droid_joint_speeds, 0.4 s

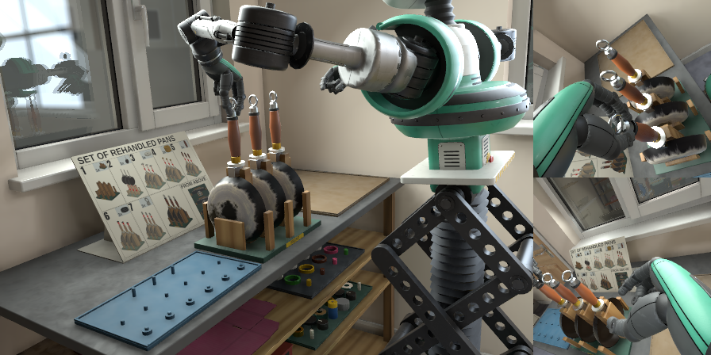R joints 76 105 -71 137 131 -25 32, 389 -182 384, 2 88 -47, 100 -2 0, 21, tips 14 22 125, 15 72 126, 6 43 74, -10 40 66, -22 39 59. L joints 121 61 -106 97 131 -72 -51, 469 202 360, 1 1 -100, -13 99 1, 12, tips 17 -33 123, 24 -60 124, 6 -62 124, -10 -43 55, -22 -42 50. Torso joints 288. Base. Camera -274 1145 490, 55 -80 -25, -83 -56 -6

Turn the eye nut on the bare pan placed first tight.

[0.00, 0.00, -0.01, 0.01, 0.00, 0.01, -0.01, 0.78, 0.000, 0.000, 0.000, 0.000, 0.000, 0.000, 0.000, 0.000, 0.000, 0.000, 0.000, 0.000, 0.000, 0.000, 0.000, -0.31, -0.68, 0.23, -0.85, 0.23, -1.22, -1.79, 1.00, 0.002, 0.032, 0.013, 0.005, -0.015, 0.005, 0.000, -0.014, 0.007, 0.000, 0.000, 0.000, 0.000, 0.000, 0.000, 0.003, 0.000, 0.000, 0.000]
